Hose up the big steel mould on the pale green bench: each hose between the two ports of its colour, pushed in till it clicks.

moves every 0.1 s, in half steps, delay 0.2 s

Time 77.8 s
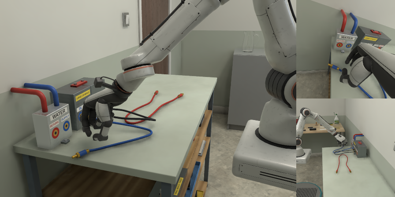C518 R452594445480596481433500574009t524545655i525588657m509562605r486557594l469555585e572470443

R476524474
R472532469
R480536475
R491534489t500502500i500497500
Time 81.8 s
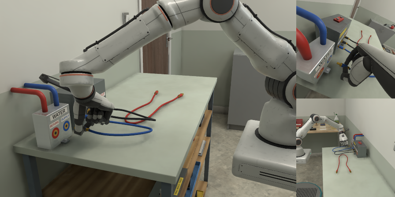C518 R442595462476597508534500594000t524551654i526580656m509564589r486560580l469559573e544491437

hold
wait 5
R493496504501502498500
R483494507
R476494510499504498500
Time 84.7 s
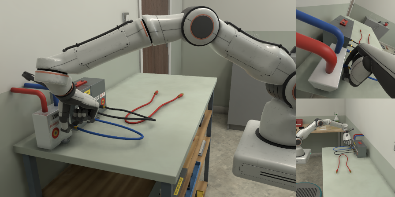C518 R430595465479597510544500590000t520552654i526580657m509564589r486560580l469559573e532506438

hold
hold
R496494505500492500500t504515493i503484491
R503496503500486500500t501500500i500499500
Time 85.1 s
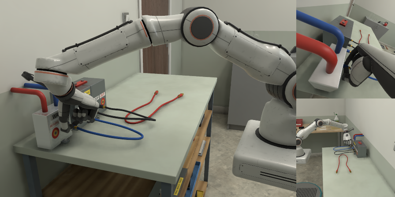C518 R430595465479597510545500590000t520552654i526580657m509564589r486560580l469559573e532506438

R504496501500490500500t500499500i500501500
Rt500498500i500502500
Rt500498500
Rt500497500i500502500
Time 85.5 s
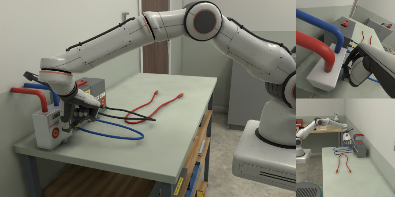C518 R430594466478597509539500592001t520551654i525582658m509564589r486560580l469559573e534502439

Rt502495500i499507499m500499506r500499502l500499502
R504498499t503496501i499507499m500499508r500497509l501497508
R511500499501498502500i499504499m500500508l500499506
R518500497501496502500t502499500i500499500m500500508r500499504l500499503
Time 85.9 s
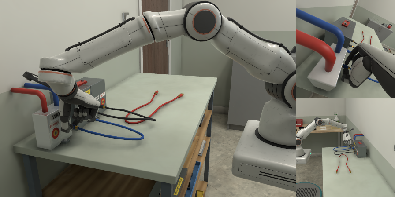C518 R430594466478597509539500592008t521546654i525587657m509563593r486559582l469558574e534502439

R523502494501494504500i500499500m499499507r500500503l500500502
R525504493501494504500t501500500i500499500m499499505r500500503
R520502496501496502500l501500502
R511498497501498502500m500500502r500500503l501500502
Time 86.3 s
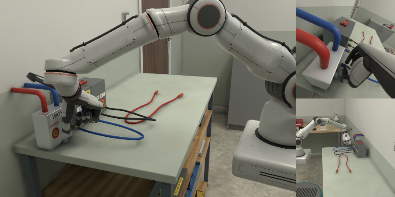C518 R433595465475596509535500594010t524545654i525589657m509562603r486557589l469556580e539497438

Rr500500503l500500502
Rl500500502
Rl500499502
Rt500503500i500497500l501499501
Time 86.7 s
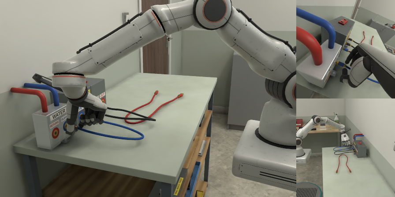C518 R435595464474596510534500594009t524545655i525589657m509561605r486557594l469556583e540495438

Rt501505500i501495500
Ri501495500
Rt500503500i500495500
Rt500502500i500495500
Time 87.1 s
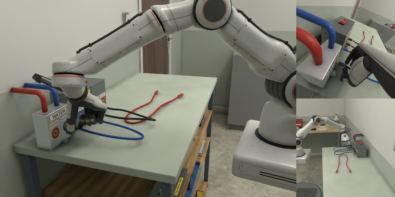C518 R435596464474596509534500594003t525549655i526585657m509562605r486557594l470555584e540495438

Rt500502500i501495500
Rt500503500i500499499
Rt500504500i500500499
R502498501t500504500
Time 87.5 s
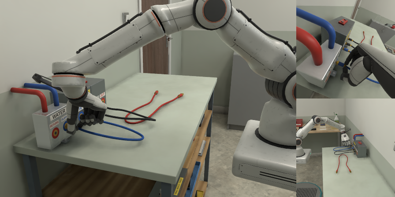C518 R435596464474596509534500594000t525552655i526581657m509562605r486557594l470555584e540495438

Rt501504498i501494498m500500499r500500499
Rt502515491i503483491m500500496r500500496l500501497
Rt504525484i506473483m500500495l501500496
Rt504529482i506472481m500500495r500500496l501501496
Rm500500495r500500496l501501496
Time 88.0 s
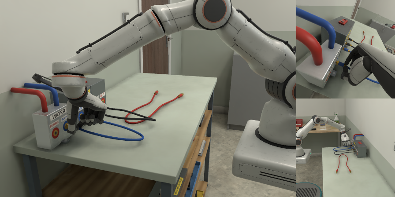C518 R435596464474596509534500594000t525554654i526580656m509562602r486557591l470556582e540495438

Ri506473482m500500496r500500496
Rm500500496r500501496l500501497
Rm500500496r500501496l500501497
R502496501m500500496r499501496l500501497
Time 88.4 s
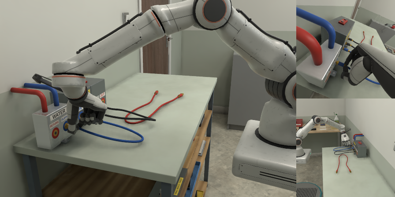C518 R435596464474596510534500594000t525555654i526579656m509562596r486557586l470557578e540495438

R500494500m500500496r499501496l500501497
R499490502
R493490504m500502498r500502498l500501498
R488492507500502500500
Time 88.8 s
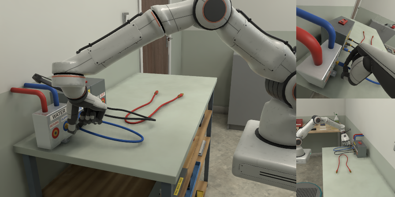C518 R435595464474596510534500594000t525555654i526579656m509562591r486558581l469559574e540495438

R481494509500506500500
R474494509500508500500i506472481m500500499r499502499
R471492512501508502500
R469490512501506502500
